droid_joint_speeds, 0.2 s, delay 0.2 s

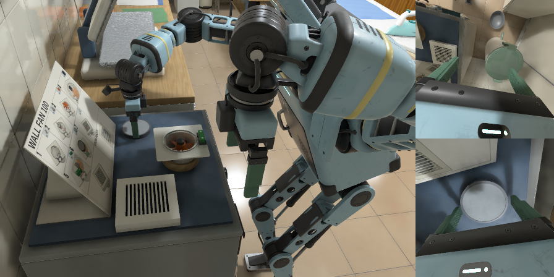R joints 119 30 -107 79 -83 77 48, 584 -194 890, -1 0 -100, 0 -100 0, 110. L joints 20 129 26 94 131 -102 20, 391 425 1250, 0 0 -100, 0 100 0, 110. Torso joints 423. Base. Camera 532 822 1630, -16 -76 -62, -98 17 4

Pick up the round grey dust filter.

[-0.01, 0.00, 0.00, 0.01, 0.00, 0.00, 0.00, 0.37, 0.00, 0.00, 0.00, 0.00, 0.00, 0.00, 0.00, 0.00, 0.000, 0.000, 0.000, 0.00]
